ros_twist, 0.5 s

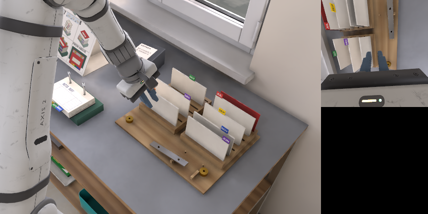R 555 68 167, 35 -24 -91, -91 15 -39, 16. Camera -30 -309 826, 62 36 -70, 56 -83 6

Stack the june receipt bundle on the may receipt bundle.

twist: {linear: {x: 0.064, y: -0.222, z: -0.012}, angular: {x: 0.27, y: 0.45, z: 0.00}}
gripper: {position: 0.016}
